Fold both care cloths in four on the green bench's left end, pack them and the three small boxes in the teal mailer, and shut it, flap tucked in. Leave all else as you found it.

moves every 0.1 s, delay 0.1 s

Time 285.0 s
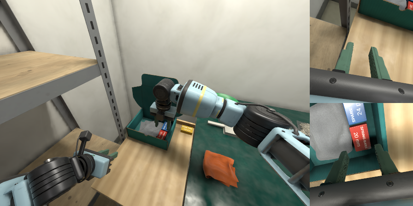C537 R510610346500600500592500460049e573561303 L457610310521571568595500470030e382597239 E492536

R500500499
R503499498
R508498495
R513497492
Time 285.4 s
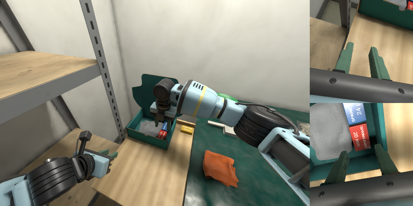C537 R510610346500600500592500460049e574561303 L457610310521571568595500470030e382597239 E492536

R516495489500499499500
R520494486499499499500
R524494483499499499497
R527495482
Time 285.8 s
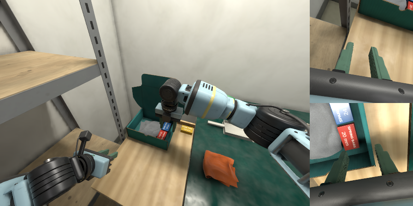C537 R517608341501600500592499461049e582561301 L457610310521571568595500470030e382597239 E492536

R527495482499500499500e528496492
R526497482499500498500
R526498482
R528500481499499499500
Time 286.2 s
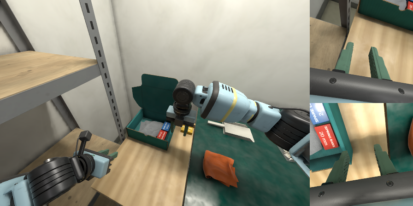C537 R529606333503600500592497462046e595560297 L457610310521571568595500470030e382597239 E492536

R530500480499499498500
R530501480499499498500
R529502480498499498500
R528503481
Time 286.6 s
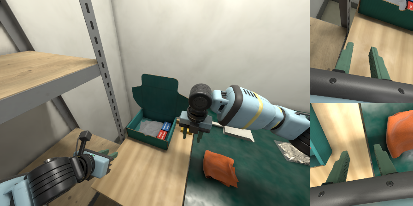C537 R542606324505600499593495463046e608561291 L457610310521571568595500470030e382597239 E492536

R526504483499500498500
R523506486499500498500
R518509489
R513514493e511500490
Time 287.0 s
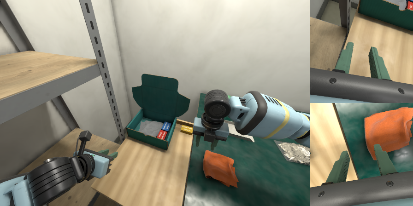C537 R553608316508600497593492464046e618561284 L457610310521571568595500470030e382597239 E492536

R510519495
R506517497
R503512498
R501506499
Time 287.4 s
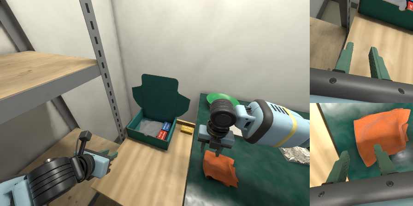C537 R558615314508600497593492464046e622562280 L457610310521571568595500470030e382597239 E492536

hold
hold
hold
R501508498500501500497
R501516496
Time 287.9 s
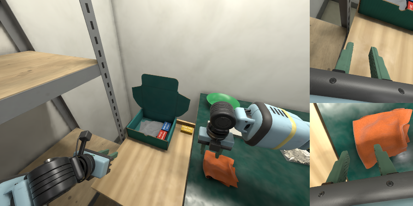C537 R558617314508600497593492464046e622563279 L457610310521571568595500470030e382597239 E492536

R501519495500502500500
R501518495
R501515496500501500500
R501512499
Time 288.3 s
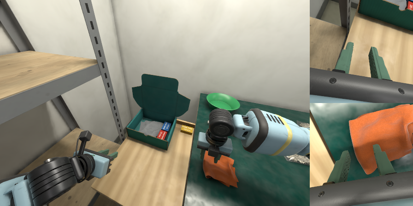C537 R559625311508600497592491461043e623566278 L457610310521571568595500470030e382597239 E492536

R501510500
R500509500
R500507500
R500504500
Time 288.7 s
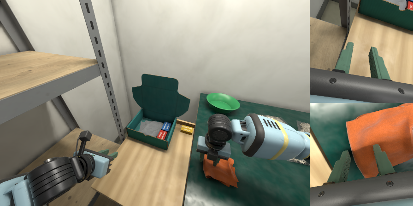C537 R559629311508600497592491461043e623568277 L457610310521571568595500470030e382597239 E492536

R500503500
R500503500
R500504500
R500504500
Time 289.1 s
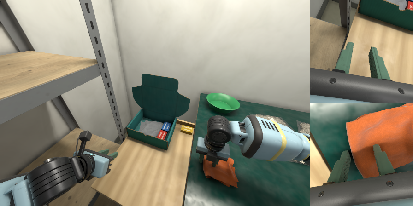C537 R559631311508600497592492461043e622569277 L457610310521571568595500470030e382597239 E492536

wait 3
R500501500
R501502500
hold
R501503500
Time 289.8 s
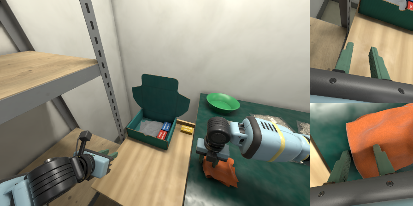C537 R559632311508600497592492461044e623569277 L457610310521571568595500470030e382597239 E492536

hold
hold
R502503499500501499494
R503503499500501499489
R505503498
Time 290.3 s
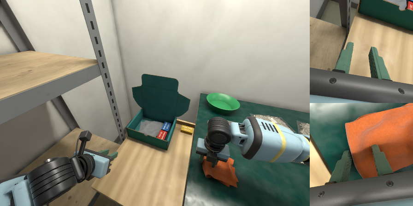C537 R559632311507600498592492461034e623569277 L457610310521571568595500470030e382597239 E492536

R506503498499500499490
R505502498499500499490
R504502498500500499497
hold
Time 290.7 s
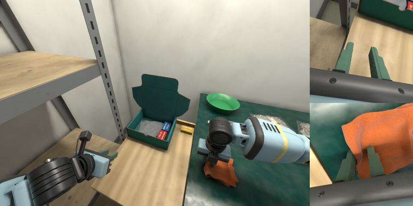C537 R560632311508600497591492461021e624569276 L457610310521571568595500470030e382597239 E492536

R503502498500500500494
R504502498
R504502498499500500493
R504502498
